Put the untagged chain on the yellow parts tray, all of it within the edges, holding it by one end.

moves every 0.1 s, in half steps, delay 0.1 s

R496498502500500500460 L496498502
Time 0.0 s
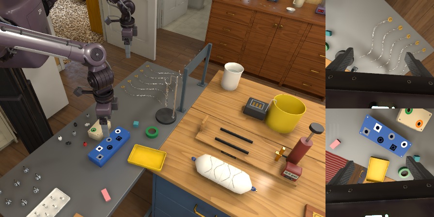C543 R454666401500600500496500600110e388563382 L463648509500600500496500600110e414565564

R497498504499500498460
R499496503501500497460
R501494506501498493500
R504494507501498488500 L497500504
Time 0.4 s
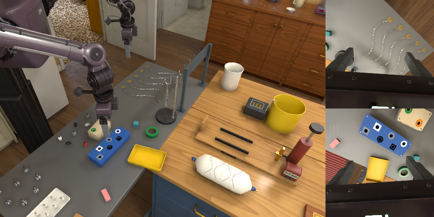C543 R455666402503600501495500600100e387564381 L463648509500600500496500600110e414565564

R506492511503496485460
R507488514504494482460
R510486515503494476460
R514486518505494470469
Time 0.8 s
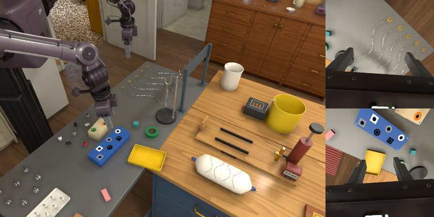C543 R457664404517599503491498600043e380566376 L463648509500600500496500600110e414565564

R516484521506492468500
R516484521505492466500
R518482522505492466500
R518482522506492465500
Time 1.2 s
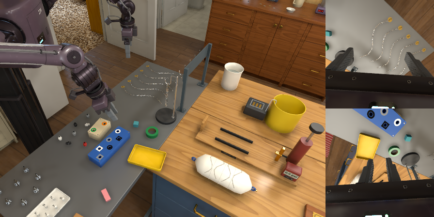C543 R462661408541591509485497599026e370575368 L463648509500600500496500600110e414565564

R518482522506492465500e457560470
R517482525506492465500e462550479
R518486526505492466500
R520490530504494469500
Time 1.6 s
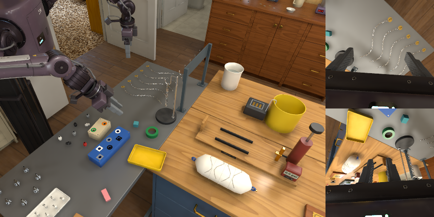C543 R466657413562576516478498597026e361586363 L463648509500600500496500600110e414565564

R524498533504496473500
R528508540502498478500
R530516541502500486500
R529522539502502490500e529652499
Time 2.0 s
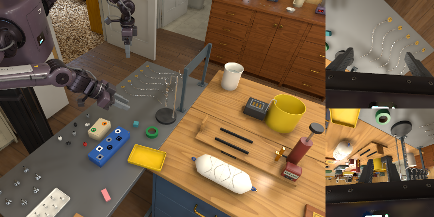C543 R473659422574565519476499597026e364600361 L463648509500600500496500600110e414565564

R528526540501504493500e531662516
R534534552501506497500e550662539
R539546561499508503500
R544550572498508505500
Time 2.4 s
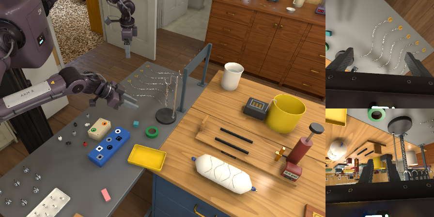C543 R480666430576563517479499598026e370626365 L463648509500600500496500600110e414565564

R545556573499510507500 L499500503
R544556572499510507500
R541552565498510505500 L496498500
R535544554498508505500
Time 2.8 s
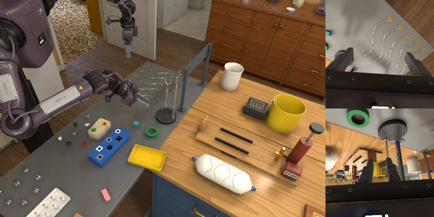C543 R492680447573568510487500599026e388649384 L464649509500600500496500600110e414565564

R530538545498508505500
R524530537499506503500
R518524529501504502500
R510516519501504502500
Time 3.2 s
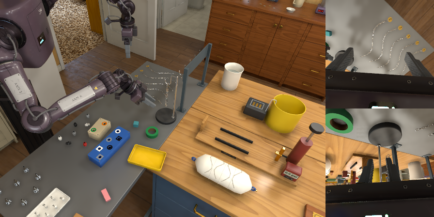C543 R498687455571570506491500600026e393653392 L463648509500600500496500600110e414565564

R507508512
hold
R498498501
hold
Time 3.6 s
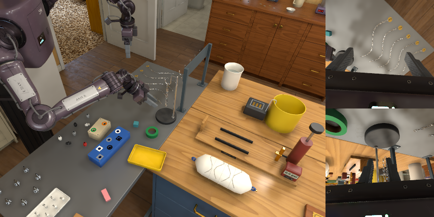C543 R500689457571571506492500600026e396654395 L463648509500600500496500600110e414565564

hold
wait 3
R496496502
hold
hold
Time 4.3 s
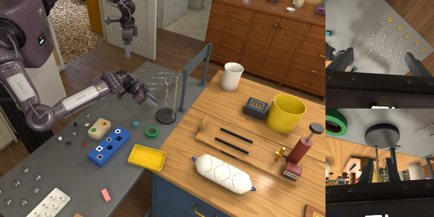C543 R499689457571570506492500600026e395654395 L463648509500600500496500600110e414565564

hold
R502500504500502500500
R507504505500504500500
R514510506498508501500
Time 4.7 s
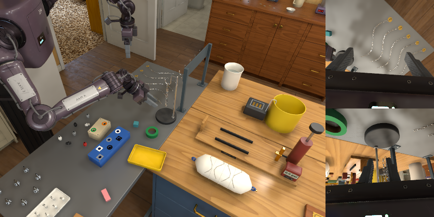C543 R500689457571571505493499600026e396654395 L463648509500600500496500600110e414565564

R522516507498512501500
R526516507500512500500
R530514505499508498500
R529510503499504498500
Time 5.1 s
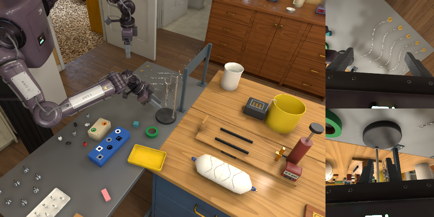C543 R507693458571571498502500600026e401654401 L463648509500600500496500600110e414565564

R526504502502502499474
R516502501
R507500501
R501500502
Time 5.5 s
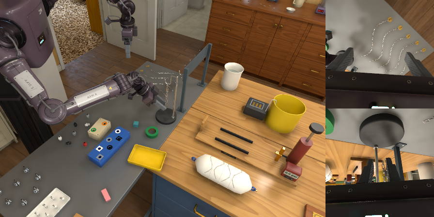C543 R511694458571571498503500600018e403654403 L463648509500600500496500600110e414565564

hold
hold
hold
hold
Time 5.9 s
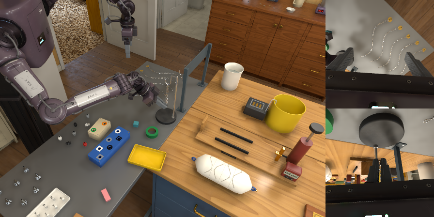C543 R511694458571571498503500600004e403654403 L463648509500600500496500600110e414565564

hold
hold
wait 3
R497496499
R493492495
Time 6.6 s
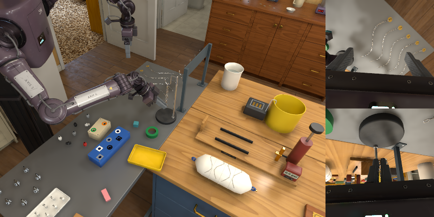C543 R511694458571571498503500600004e403654403 L463648509500600500496500600110e414565564

R487488489
R480478474
R472466463e482494471
R467464459
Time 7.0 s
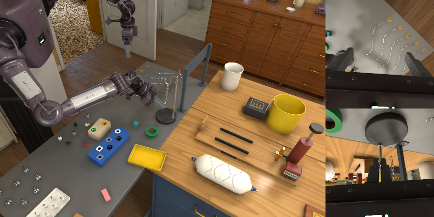C543 R507690453571571499503499600004e399653398 L463648509500600500496500600110e414565564

R468466460
R475476470
R484484483
R493492495
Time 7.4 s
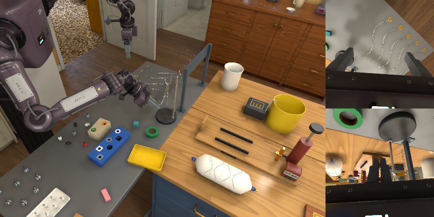C543 R502685446571571499503499600004e395653394 L463648509500600500496500600110e414565564

hold
R498498501
hold
hold
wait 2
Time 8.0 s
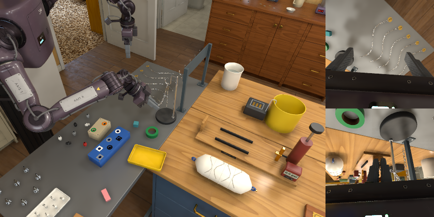C543 R502684446571571498503500600004e395653393 L463648509500600500496500600110e414565564

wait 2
R496494500
R495486498
R493476495
R490468494
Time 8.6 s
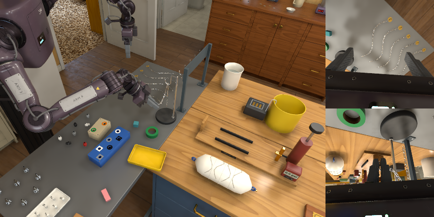C543 R501683445571571498503500600004e395653393 L463648509500600500496500600110e414565564

R489456492
R488446490
R490434494
R492428497
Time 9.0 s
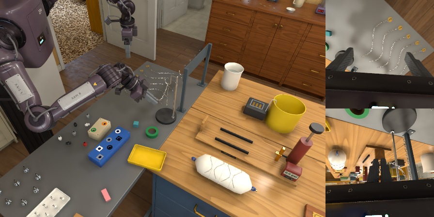C543 R499672443571570499502499600004e395654395 L463648509500600500496500600110e414565564

R496438500
R496454502e535488527
R499456507499500498500e536468504
R500458509e538418453
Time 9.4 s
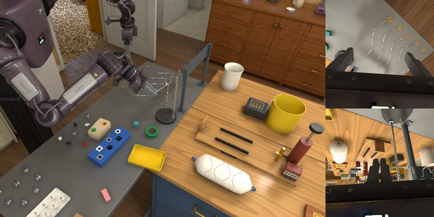C543 R499659443571570499502500600004e404652402 L463648509500600500496500600110e414565564

R496464500498500501500e534398435
R496460497e529400451
R499442507501500502500e533388464
R502430512e532376474
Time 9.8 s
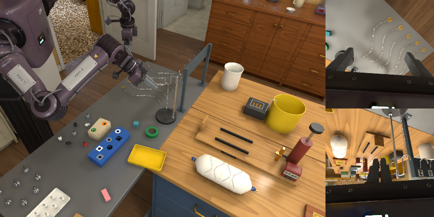C543 R499649444571570498503500600004e411629390 L463648509500600500496500600110e414565564

R505420518e527376488
R510408524e526376507
R514402527e523382522
R516398530e517388532
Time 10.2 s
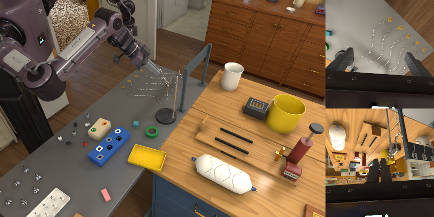C543 R502631448571571498503500600004e416601390 L463648509500600500496500600110e414565564

R514394531e511396539
R513392529e504402543
R512394527e499410546
R509396527e492412549
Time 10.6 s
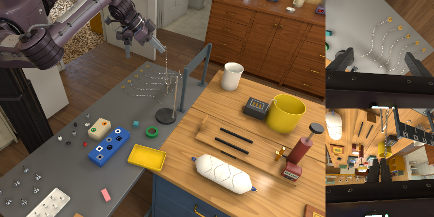C543 R506608454571571498503500600004e416579398 L463648509500600500496500600110e414565564

R506404520e486418546
R503418510e482432539
R498434496500502500500e481448528
R496452484e481464515
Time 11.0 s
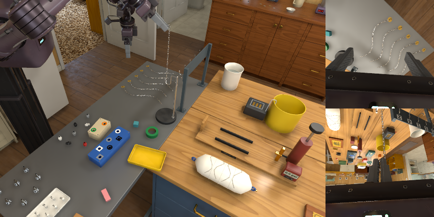C543 R507590456570571498503500600004e412563406 L463648509500600500496500600110e414565564

R492472472501504497500e478476498
R487492462e477486483
R481510451500504500500e474494468
R477530442500504500500e471498457
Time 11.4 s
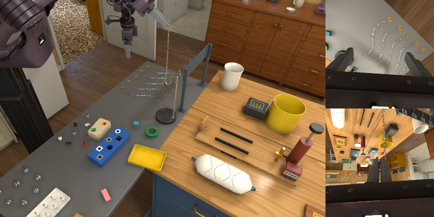C543 R505588448571570496506500600004e405560401 L463648509500600500496500600110e414565564

R475546434500506500500e469512446
R473560426500506500500e473528440
R473566424501506502500
R472568425501506502500
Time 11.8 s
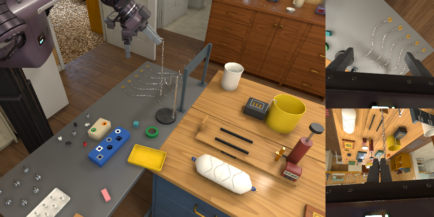C543 R500600432571570493510499599004e398565387 L463648509500600500496500600110e414565564

R472568425498506501500
R472566425498506501500
R471566427500506500500
R471568432500506500500e462548457
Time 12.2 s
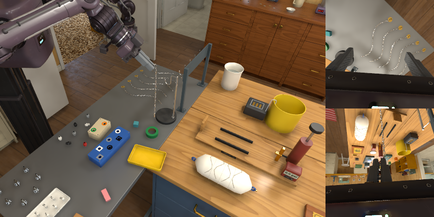C543 R495614416570571490514500599004e392574377 L463648509500600500496500600110e414565564

R474568437501506502500e465550464
R477570442499504503500e471552470
R478576450499504503500e475544477
R480578461500504504500
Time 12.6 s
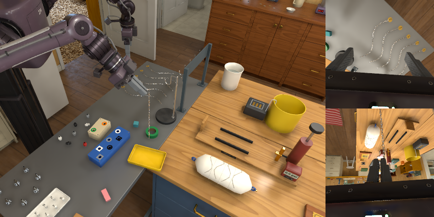C543 R490630402568572487518500598004e383586369 L463648509500600500496500600110e414565564

R482580471501502506500
R484584479501502506500
R486586487502502508500
R487590496503500510500
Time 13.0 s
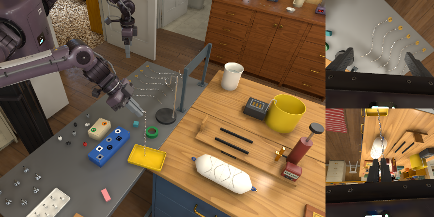C543 R486652395564576487520500598004e379594365 L463648509500600500496500600110e414565564

R489590501503500510500
R490592503502500508500
R490592503500500509500
R488592504501500511500
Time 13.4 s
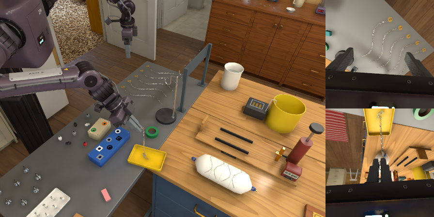C543 R485670395559580488521500598004e381597365 L463648509500600500496500600110e414565564

R489590506503500510500
R491588505502500508500
R491582505502500508500
R492574506
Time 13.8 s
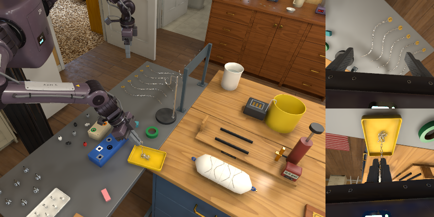C543 R483693396552585489521500598004e388601368 L463648509500600500496500600110e414565564

R494564505502500504500
R493556504502500504500e521526509
R496544505e516526510
R495534503499498503500e516518510
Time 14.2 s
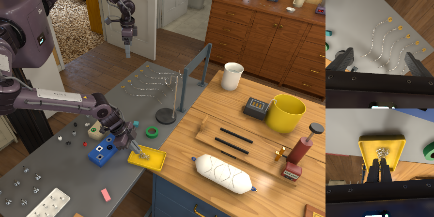C543 R482706397550586490521500598004e392606370 L463648509500600500496500600110e414565564

R497522504
R497512504500500500500
R496506502
hold
